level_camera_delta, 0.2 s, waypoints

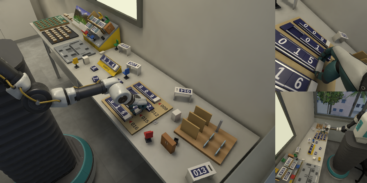R -11 724 645, 2 100 1, 77 -2 63, 35, tips 15 22 124, 24 72 125, 7 72 124, -10 43 56, -22 42 51. Base. Camera 754, -1 68 74, 100 1 0

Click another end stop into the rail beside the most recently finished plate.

R493523497499500502486t505547478i497476493m498479493r500500500l501499501 B499500500
